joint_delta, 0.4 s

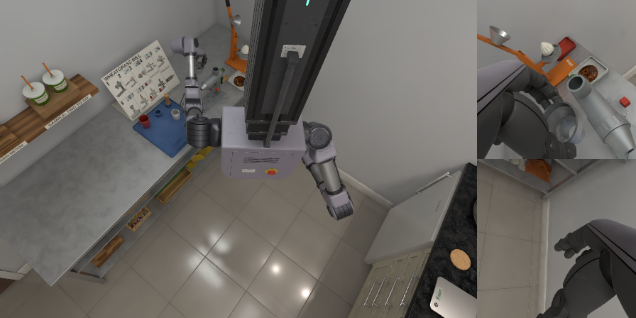R joints -48 26 128 0 -55 0, 201 -386 55, -15 -36 -92, 93 26 -25, 96, tips 15 -12 123, 26 105 124, 5 106 125, -16 106 122, -40 102 103. L joints 48 10 77 34 -96 -36, 661 277 297, 0 0 -100, -74 68 0, 51, tips 15 -15 124, 23 -80 125, 5 -81 125, -12 -43 56, -28 -40 51. Torso joints 689. Base. Camera -543 144 1475, 46 -6 -88, -1 -100 7

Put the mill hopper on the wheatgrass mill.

R499501500501500501500t500500500i500500500r500500500 L622412281473536363485t502471493i499516497m500516496r500500500l500500500 B500500500
